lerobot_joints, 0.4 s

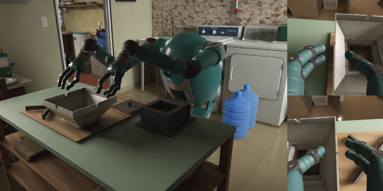R joints 101 16 9 54 1 -82 100, 825 -161 159, 71 1 -71, 0 -100 -1, 37, tips 0 -28 145, 12 26 146, -12 27 146. L joints 107 31 -40 65 -146 81 -46, 783 63 164, 72 -2 -69, -1 -100 1, 36, tips 0 27 146, 12 -26 147, -12 -26 147. Torso joints 366. Base. Camera 1411 833 489, -71 -62 -33, -65 76 -3
{"right_j1.pos": 101.3, "right_j2.pos": 16.5, "right_j3.pos": 8.6, "right_j4.pos": 54.1, "right_j5.pos": 0.8, "right_j6.pos": -81.7, "right_j7.pos": 99.6, "right_grip.pos": 30, "right_thumb_x.pos": 0.0, "right_thumb_y.pos": -27.8, "right_thumb_z.pos": 145.0, "right_index_x.pos": 11.5, "right_index_y.pos": 26.4, "right_index_z.pos": 146.4, "right_middle_x.pos": -11.5, "right_middle_y.pos": 26.7, "right_middle_z.pos": 146.3, "left_j1.pos": 106.6, "left_j2.pos": 30.9, "left_j3.pos": -40.0, "left_j4.pos": 64.8, "left_j5.pos": -145.7, "left_j6.pos": 81.0, "left_j7.pos": -46.1, "left_grip.pos": 29, "left_thumb_x.pos": 0.0, "left_thumb_y.pos": 27.1, "left_thumb_z.pos": 145.6, "left_index_x.pos": 11.5, "left_index_y.pos": -26.2, "left_index_z.pos": 146.6, "left_middle_x.pos": -11.5, "left_middle_y.pos": -26.4, "left_middle_z.pos": 147.0, "t1.pos": 365.7, "forward.pos": 0.0, "left.pos": 0.0, "turn_left.pos": 0.0}

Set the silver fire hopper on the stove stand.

{"right_j1.pos": 101.3, "right_j2.pos": 16.4, "right_j3.pos": 8.5, "right_j4.pos": 53.3, "right_j5.pos": 0.6, "right_j6.pos": -81.0, "right_j7.pos": 99.6, "right_grip.pos": 28, "right_thumb_x.pos": 0.0, "right_thumb_y.pos": -25.9, "right_thumb_z.pos": 145.0, "right_index_x.pos": 11.5, "right_index_y.pos": 23.9, "right_index_z.pos": 146.4, "right_middle_x.pos": -11.5, "right_middle_y.pos": 24.8, "right_middle_z.pos": 146.3, "left_j1.pos": 106.3, "left_j2.pos": 30.7, "left_j3.pos": -40.2, "left_j4.pos": 64.4, "left_j5.pos": -145.8, "left_j6.pos": 80.5, "left_j7.pos": -46.3, "left_grip.pos": 27, "left_thumb_x.pos": 0.0, "left_thumb_y.pos": 24.8, "left_thumb_z.pos": 145.6, "left_index_x.pos": 11.5, "left_index_y.pos": -23.7, "left_index_z.pos": 146.6, "left_middle_x.pos": -11.5, "left_middle_y.pos": -23.6, "left_middle_z.pos": 147.0, "t1.pos": 365.8, "forward.pos": -0.1, "left.pos": 0.1, "turn_left.pos": 0.0}
